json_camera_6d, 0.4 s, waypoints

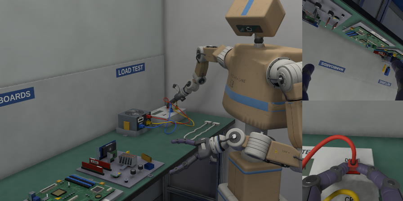R 124 29 2287, -61 54 58, 57 -22 79, 9, tips 0 -13 145, 0 13 146. L 83 203 1216, -89 29 35, -9 63 -77, 126, tips 0 75 146, 0 -74 147. Base. Camera 689, -2 -97 -25
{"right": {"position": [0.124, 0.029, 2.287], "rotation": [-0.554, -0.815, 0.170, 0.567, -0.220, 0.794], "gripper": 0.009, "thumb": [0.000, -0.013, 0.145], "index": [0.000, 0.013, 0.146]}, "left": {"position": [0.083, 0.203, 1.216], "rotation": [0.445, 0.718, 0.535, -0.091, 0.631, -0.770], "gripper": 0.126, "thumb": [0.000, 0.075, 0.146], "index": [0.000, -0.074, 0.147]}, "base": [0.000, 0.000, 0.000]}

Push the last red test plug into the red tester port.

{"right": {"position": [0.124, 0.039, 2.290], "rotation": [-0.561, -0.808, 0.179, 0.567, -0.217, 0.795], "gripper": 0.000, "thumb": [0.000, 0.016, 0.128], "index": [0.000, -0.029, 0.117]}, "left": {"position": [0.084, 0.203, 1.215], "rotation": [0.445, 0.717, 0.536, -0.091, 0.632, -0.770], "gripper": 0.126, "thumb": [0.000, 0.075, 0.146], "index": [0.000, -0.074, 0.147]}, "base": [0.000, 0.000, 0.000]}
